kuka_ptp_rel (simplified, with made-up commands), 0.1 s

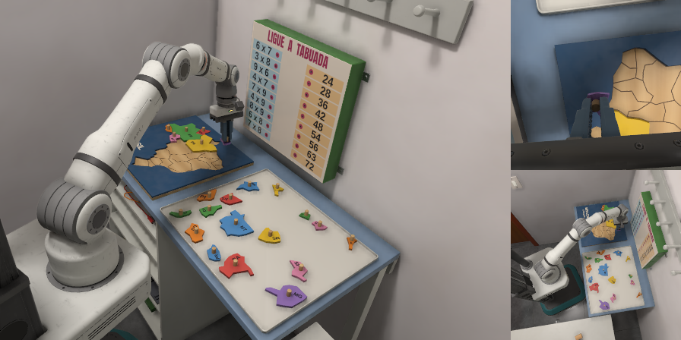R joints -11 54 64 -7 66 123, 727 105 848, -4 -12 -99, -95 32 0, 10. Torso joints 430. Camera -298 -617 1580, 71 41 -57, 56 -82 10

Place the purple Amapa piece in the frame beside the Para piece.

PTP_REL {A1 -1.09, A2 2.96, A3 -5.46, A4 0.91, A5 3.15, A6 8.99}
GRIP(0.3)
